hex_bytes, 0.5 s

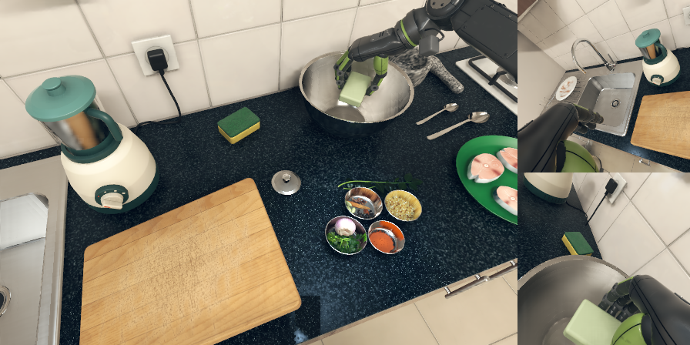R 211 450 559, -8 100 -1, -93 -7 37, 47, tips 15 14 124, 21 76 125, 4 76 125, -13 75 121, -28 73 109. L -92 145 -34, 0 100 0, 89 0 -45, 96, tips 15 12 123, 21 -106 124, 4 -106 125, -13 -107 122, -28 -104 102. Camera 573, -2 82 58, 100 3 0

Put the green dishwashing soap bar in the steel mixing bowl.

7A87EAA12800800800A96800800800800800800800800800800800800800800800800800800800800800000800800800800800800800800800800800800800800800
